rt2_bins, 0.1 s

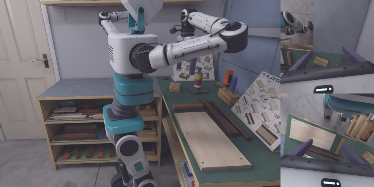R 298 -114 324, 0 0 -100, 3 100 0, 128. L 249 566 377, 0 0 -100, 0 100 0, 128. Base. Camera -174 -910 542, 25 90 -36, 96 -28 -2

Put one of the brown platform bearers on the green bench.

0 128 112 117 128 128 126 0 128 128 128 128 128 128 0 128 128 128
